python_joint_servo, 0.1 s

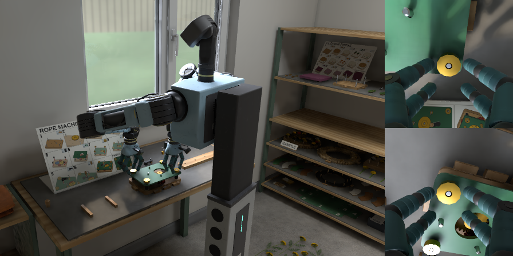R joints 97 15 -133 128 -113 54 -156, 257 -62 76, 1 0 -100, -8 100 0, 35, tips 19 -25 131, 19 26 131, -19 26 131, -19 -26 131. L joints 72 31 -101 104 -111 74 158, 400 79 76, 0 0 -100, 15 99 0, 36, tips 19 26 131, 19 -26 131, -19 -25 131, -19 25 131. Torso joints 763. Base. Camera -686 1075 820, 56 -76 -34, -79 -61 4
right.servo_j([1.690, 0.262, -2.322, 2.230, -1.976, 0.942, -2.731])
right.gripper.move(0.035)
right.move_thumb(0.019, -0.025, 0.131)
right.move_index(0.019, 0.026, 0.131)
right.move_middle(-0.019, 0.026, 0.131)
right.move_ring(-0.019, -0.026, 0.131)
left.servo_j([1.255, 0.545, -1.767, 1.806, -1.931, 1.296, 2.758])
left.gripper.move(0.036)
left.move_thumb(0.019, 0.026, 0.131)
left.move_index(0.019, -0.026, 0.131)
left.move_middle(-0.019, -0.025, 0.131)
left.move_ring(-0.019, 0.025, 0.131)
torso.move(0.763)
base.move(0.000, 0.000, 0.000)

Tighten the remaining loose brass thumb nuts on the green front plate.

right.servo_j([1.688, 0.267, -2.322, 2.231, -1.977, 0.943, -2.717])
right.gripper.move(0.021)
right.move_thumb(0.019, -0.014, 0.131)
right.move_index(0.019, 0.014, 0.131)
right.move_middle(-0.019, 0.014, 0.131)
right.move_ring(-0.019, -0.014, 0.131)
left.servo_j([1.257, 0.542, -1.768, 1.805, -1.928, 1.296, 2.741])
left.gripper.move(0.022)
left.move_thumb(0.019, 0.015, 0.131)
left.move_index(0.019, -0.014, 0.131)
left.move_middle(-0.019, -0.014, 0.131)
left.move_ring(-0.019, 0.014, 0.131)
